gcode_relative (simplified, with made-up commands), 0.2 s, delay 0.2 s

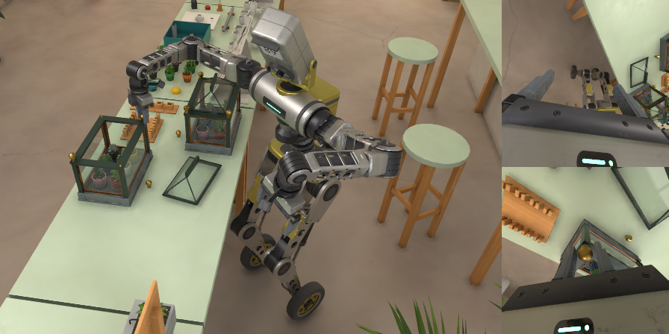R 392 -440 205, 0 0 -100, -3 100 0, 33. L 419 375 382, 0 -26 -97, 0 -97 26, 110. Base. Camera 1031 1019 1315, -48 -58 -66, -79 61 4

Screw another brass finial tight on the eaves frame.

T1 G91 G1 X0.0 Y0.0 Z0.0 A0.0 B0.0 C0.2 S14.0
